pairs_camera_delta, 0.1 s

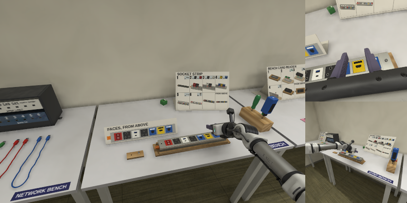R 329 136 772, -16 6 99, 98 -10 17, 40. Base. Camera 646, 0 -85 -53

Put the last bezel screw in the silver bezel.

position x=-52 y=-10 z=-17 rotation rx=+0.0 ry=-0.1 rz=+0.0 | base forward=+0 left=+0 turn_left=+0.0
